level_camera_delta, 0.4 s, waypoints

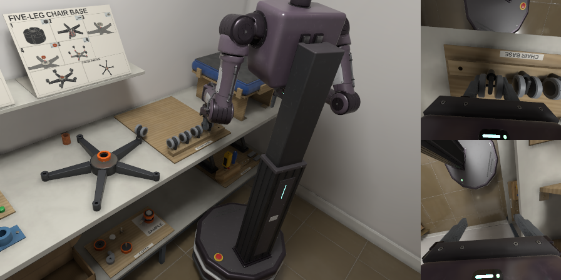R 483 786 1436, 0 100 0, -66 0 76, 110. L 105 891 1374, 0 100 0, -68 0 -73, 46. Base. Camera 961, 8 58 81, 99 -13 0

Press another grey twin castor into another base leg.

R500500499 L509460484500535499490 B500500500
